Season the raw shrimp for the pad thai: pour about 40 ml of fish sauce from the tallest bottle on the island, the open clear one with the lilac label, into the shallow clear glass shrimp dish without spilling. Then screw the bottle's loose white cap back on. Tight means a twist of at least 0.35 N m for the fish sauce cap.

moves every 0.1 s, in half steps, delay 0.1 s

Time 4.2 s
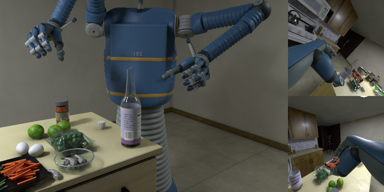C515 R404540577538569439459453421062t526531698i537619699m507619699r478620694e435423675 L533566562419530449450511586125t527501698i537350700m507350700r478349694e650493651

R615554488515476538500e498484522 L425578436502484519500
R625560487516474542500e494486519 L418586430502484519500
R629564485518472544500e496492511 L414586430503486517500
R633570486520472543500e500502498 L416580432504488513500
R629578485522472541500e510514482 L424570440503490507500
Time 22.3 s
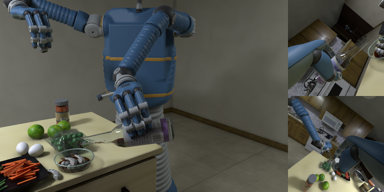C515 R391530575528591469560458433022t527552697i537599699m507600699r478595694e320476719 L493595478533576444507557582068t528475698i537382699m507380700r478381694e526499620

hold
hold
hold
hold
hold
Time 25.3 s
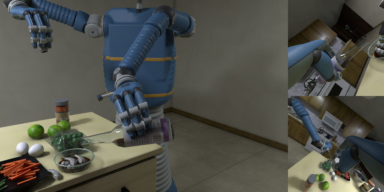C515 R391530575528591469560458433022t527552697i537599699m507600699r478595694e320476719 L493595478533576444507557582068t528475698i537382699m507380700r478381694e526499620

hold
hold
L503494505
L505498503501500504500
L507506504502502513500
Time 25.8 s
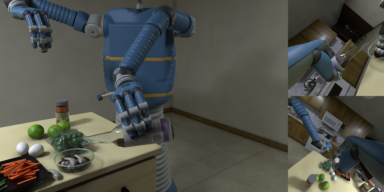C515 R391530575528591469560458433022t527552697i537599699m507600699r478595694e320476719 L493595478533576444507557582068t528475698i537382699m507380700r478381694e527499620

L511524504499502524500
L513534505499502535500
R505494503 L511514504499500545500
L509478504500500551500
L503446507500500553500
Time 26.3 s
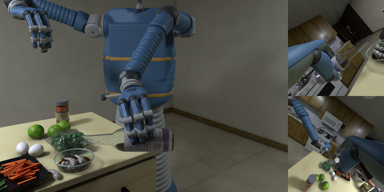C515 R391530574529591469560457433022t527552697i537599699m507600699r478595694e320476719 L493601478515581444495558582068t528475698i537382699m507380700r478381694e535497617

L496436518501500555500
L489442547501500555500
L481448576501498555500e573454494
L474452599501498555500
L471452604501498555500
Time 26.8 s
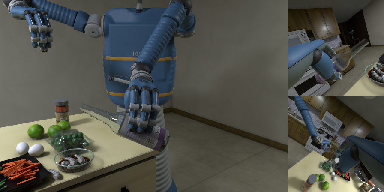C515 R391530575529591469560457433022t527552697i537599699m507600699r478595694e320476719 L489589486482579442472553580068t528475698i537382699m507380700r478381694e551483616

L468452606501500555500
R505496503500500502500 L468454606501500553500
R515496499500496502500 L466454605501502555500
R528494493502492502500 L466456605501502555500
R553490482503486505500 L466458605503502556500e567524493
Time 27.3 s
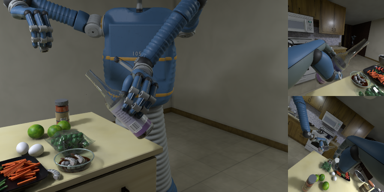C515 R392530574529591469561458433022t527552697i537599699m507600699r478595694e321475717 L480579508453565440452539579068t528475698i537382699m507380700r478381694e567478617

R580486469503478507500t502521494i499485495m501491496 L466460605501502555500
R604484460503472507500t502524492i499483494m501490496 L466464605501502555500
R619484455502468509500t502527491i499481494m501489496 L464474607499502557500
R624482454503466507500 L462500607499502557500
R626482452503466507500i499482494 L463530605499502555500
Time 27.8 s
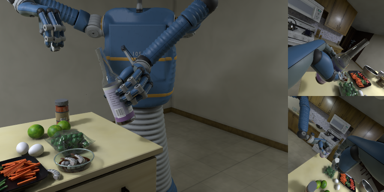C515 R407528568529593476573463443022t526552697i537599699m507599699r478595694e328470701 L472571528434544439441520578068t528475698i537382699m507380700r478381694e576483616

R626482452503466507500t503527491 L465564591498502549500
R626482452503466507500 L471586574498504540500t502465494
R628482452501466506500 L482590547499504526500
R628482452501468506500 L492578527
R626484454501468506500 L500554512
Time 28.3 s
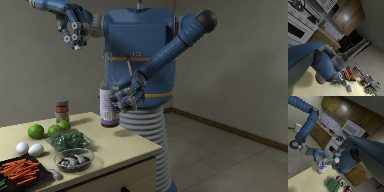C515 R436525557528595489589470467021t526552697i537599699m507600699r478595694e352465669 L464585545423519439438501578068t528475698i537382699m507380700r478381694e573510611

R619488459501470506500 L503534507
R599502467501476506500 L503520507
R574516476501482504500 L501514504
R548532485500490502500 L499508504
R528540491498494502500
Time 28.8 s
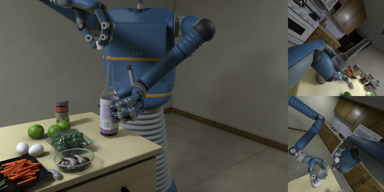C515 R458526549525597497596475485021t526552697i537599699m507600699r478595694e373468651 L464593546423518439438500579068t528475698i537382699m507380700r478381694e572514611

R513542496
R504534501
R502522502t503525492i499483494
Rt503518495i499487496m501492497
hold
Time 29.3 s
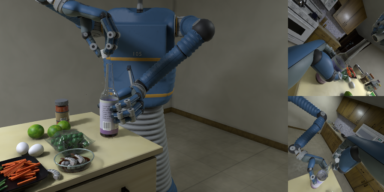C515 R460533548525597497596475487022t526552697i537598699m507599699r478595694e374471650 L464593546423518439438500579068t528475698i537382699m507380700r478381694e572514611

hold
R503496505500500500500
hold
hold
hold
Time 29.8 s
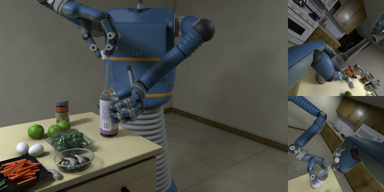C515 R460534548525597496596475487022t527551698i537599699m508599699r478595694e374471650 L464593546423519439438500579068t528475698i537382699m507380700r478381694e572514611

hold
hold
hold
hold
hold
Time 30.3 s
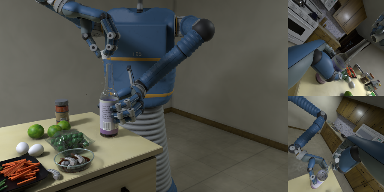C515 R460534548525597497596475487022t527551698i537599699m508599699r478595694e374471650 L464593546423519439439501579068t528475698i537382699m507380700r478381694e572514611

hold
hold
hold
hold
hold
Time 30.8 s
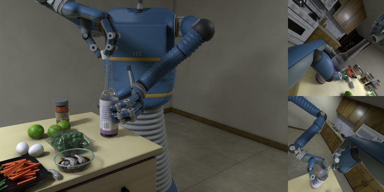C515 R460534548525597497596475487022t527551698i537599699m508599699r478595694e374471650 L464593546423519440439501579068t528475698i537382699m507380700r478381694e572514611

hold
hold
hold
hold
hold
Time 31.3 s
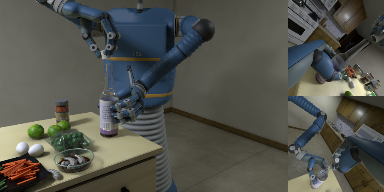C515 R460534548525597497596475487022t527551698i537599699m508599699r478595694e374471650 L464593546423519440439501579068t528475698i537382699m507380700r478381694e572514611

hold
hold
hold
hold
hold
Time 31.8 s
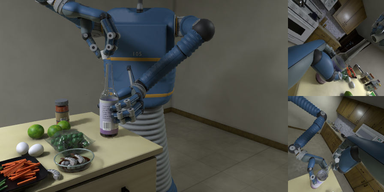C515 R460534548525597497596475487022t527551698i537599699m508599699r478595694e374471650 L464593546423519440439501579068t528475698i537382699m507380700r478381694e572514611

hold
hold
hold
hold
hold
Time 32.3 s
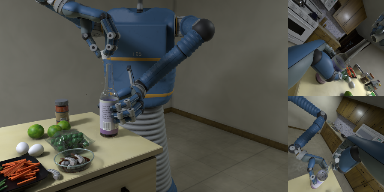C515 R460534548525597497596475487022t527551698i537599699m508599699r478595694e374471650 L464593546423519440439501579068t528475698i537382699m507380700r478381694e572514611

hold
hold
hold
hold
hold
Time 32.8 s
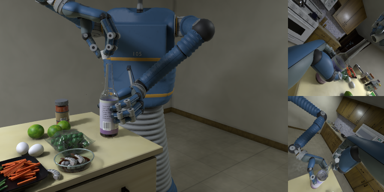C515 R460534548525597497596475487022t527551698i537599699m508599699r478595694e374471650 L464593546423519439439501579068t528475698i537382699m507380700r478381694e572514611

hold
hold
hold
hold
hold
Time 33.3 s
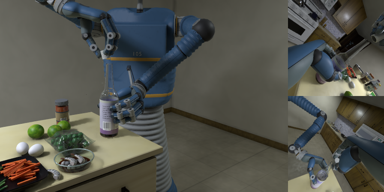C515 R460534548525597497596475487022t527551698i537599699m508599699r478595694e374471650 L464593546423519440439501579068t528475698i537382699m507380700r478381694e572514611

hold
hold
hold
hold
hold
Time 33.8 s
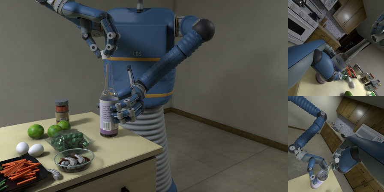C515 R460534548525597497596475487022t527551698i537599699m508599699r478595694e374471650 L464593546423519439439501579068t528475698i537382699m507380700r478381694e572514611

hold
hold
hold
hold
hold
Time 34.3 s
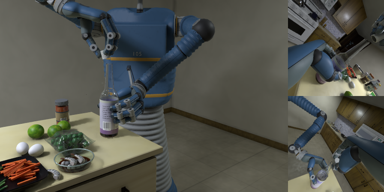C515 R460534548525597497596475487022t527551698i537599699m508599699r478595694e374471650 L464593546423519440439501579068t528475698i537382699m507380700r478381694e572514611

hold
hold
hold
hold
hold
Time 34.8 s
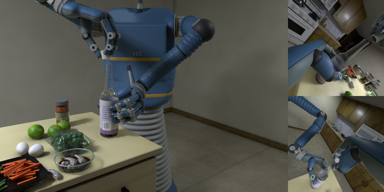C515 R460534548525597497596475487022t527551698i537599699m508599699r478595694e374471650 L464593546423519440439501579068t528475698i537382699m507380700r478381694e572514611

hold
R509506506
R513514507
R513522507
R509522506
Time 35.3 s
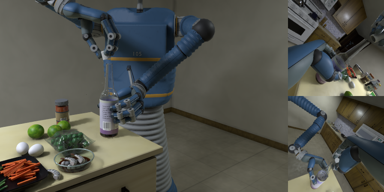C515 R461535548525597497596475487022t527551698i537599699m508599699r478595694e374472649 L464593546423519439438501579068t528475698i537382699m507380700r478381694e572514611

R505516505
R503512505
R505506503
R507504504
R510502502
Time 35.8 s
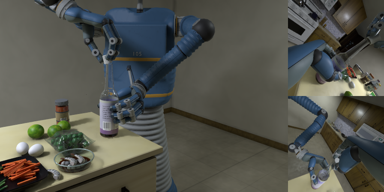C515 R462539549525597496596475487022t527551698i537599699m508599699r478595694e373473649 L464593546423519439438500579068t528475698i537382699m507380700r478381694e572514611

R510500502
R512500502500500502500
R512500502501500504500
R514502503502500511500
R516502501503500517500
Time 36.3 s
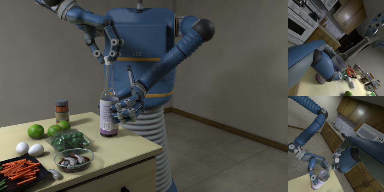C515 R463540548524597497596475487022t527551698i537599699m508599699r478595694e374473648 L464593546423519439438500579068t529475698i537382699m507380700r478381694e572514611

R516502501503500523500t501520494
R514500503503500527500t502523493i499485495m500491496
R514500503502500529500t502526492i499483494m500490496
R511502504502500529500t503528491i499482494
R508500502502500521500m501490496 L501496504
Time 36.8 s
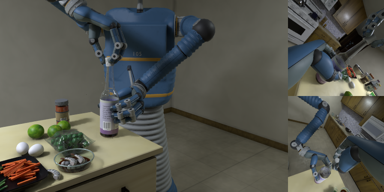C515 R465541548507600500599493486022t526551698i536599699m507599699r478595694e387465646 L464593546423518439438500579068t529475698i537382699m507380700r478381694e572514611

R505498503500500512500
Rt502525492i500484494
R499496504t502518495i500487496m501492497
hold
hold
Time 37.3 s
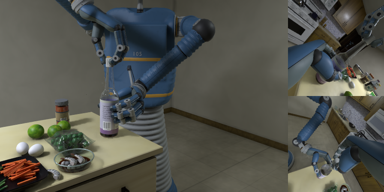C515 R465542548499600500599501486022t526551698i537598699m507599699r478595694e391464646 L464593546423518440439500579068t529475698i537382699m507380700r478381694e572514611

hold
R501506504
R499516504
R499526504e504536478
R499526504500502500500
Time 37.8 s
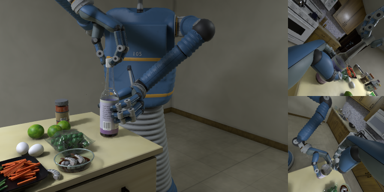C515 R465543548499600500599500487022t527551698i537598699m508599699r478595694e390465645 L464593546423518439438500579068t529475698i537382699m507380700r478381694e572514611

R499518504500518500500
R499508504500538500500
R503500505500568500500t502520494
R507500506498590500500t502523493i499485495m501491496
R509500506498604500500t503526492i499483494m501490496
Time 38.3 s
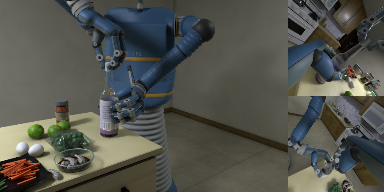C515 R465546548499600501595501468022t526551698i537598699m508599699r478595694e387460649 L464593546423519440439500579068t529475698i537382699m507380700r478381693e572514611

R507500506498606500500t503528491
R505500503498598500500t504528491i499483494m500490496
R502500500498590502500 L502496502502498500500
R500500498497584504500e693434543
R498500500497582504500e697460536
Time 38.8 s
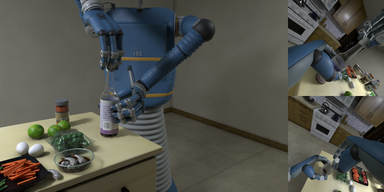C515 R467546548502600501543501409021t526551698i536598699m507599698r478595694e415429668 L464593546423518439438500579068t529475698i537382699m507380700r478381694e572514611

R500500500497582505500e696486529
R500500500499582506500e691506522
R502500500499584506500e681528514 L502496502
R500500498499586506500e663544502
R500500500499586504500e625554487
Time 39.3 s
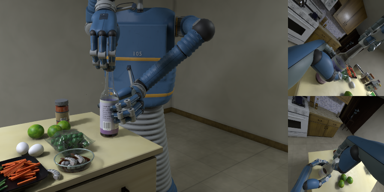C515 R466547547502600501489501401021t526551698i536598699m507599698r478595694e446425675 L464593546423519439438500579068t528475698i537382699m507380700r478381694e572514611

R498500500501584504500e576556466
R498500500501586504500e534562444
R496500499501594504500e506574420
R494500499499594504500e494584407
R494500501500582502500e488586408
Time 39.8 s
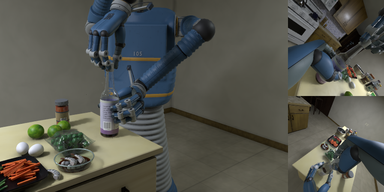C515 R466547546500600500425500434021t526551698i536598699m507599698r478595694e463437668 L465593546423519439438500578068t528475698i537382699m507380700r478381693e572514611

R495500503500560500500e487574424
hold
L499496504
hold
hold
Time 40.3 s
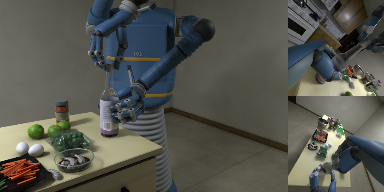C515 R466547546500600499407499462021t526551698i536598699m507599698r478595694e462444661 L464593546423519439438500578068t528475698i537383699m507380700r478381693e572514611

hold
hold
hold
Rt503519495i500489497m501494498
Rt501504499i500497499m500498499 Lt503464493i499518497m500511498
